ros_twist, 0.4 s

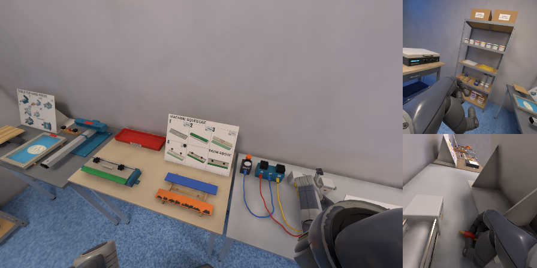R 259 -672 -4, 20 -31 -93, -84 -54 0, 2, tips 18 33 106, 18 57 107, 7 44 73, -10 40 65, -21 39 59. L 236 604 341, 77 31 -56, 20 -95 -25, 15, tips 17 -26 106, 17 -68 107, 6 -44 74, -10 -40 66, -21 -39 59. Base. Camera 109 -17 752, 72 -19 -66, -25 -97 0

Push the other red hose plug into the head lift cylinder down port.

right_twist: {linear: {x: 0.000, y: 0.000, z: 0.000}, angular: {x: 0.00, y: 0.00, z: 0.00}}
right_gripper: {position: 0.000}
right_thumb: {thumb_x: -0.001, thumb_y: -0.012, thumb_z: 0.008}
right_index: {index_x: -0.001, index_y: 0.010, index_z: 0.009}
right_middle: {middle_x: 0.000, middle_y: 0.000, middle_z: -0.007}
right_ring: {ring_x: 0.000, ring_y: 0.000, ring_z: -0.007}
right_little: {little_x: 0.000, little_y: -0.001, little_z: -0.007}
left_twist: {linear: {x: 0.000, y: 0.000, z: 0.000}, angular: {x: 0.00, y: 0.00, z: 0.00}}
left_gripper: {position: 0.015}
left_thumb: {thumb_x: 0.000, thumb_y: 0.000, thumb_z: 0.000}
left_index: {index_x: 0.000, index_y: 0.000, index_z: 0.000}
left_middle: {middle_x: 0.000, middle_y: 0.000, middle_z: 0.000}
left_ring: {ring_x: 0.000, ring_y: 0.000, ring_z: 0.000}
left_little: {little_x: 0.000, little_y: 0.000, little_z: 0.000}
cmd_vel: {linear: {x: 0.000, y: 0.000}, angular: {z: 0.000}}
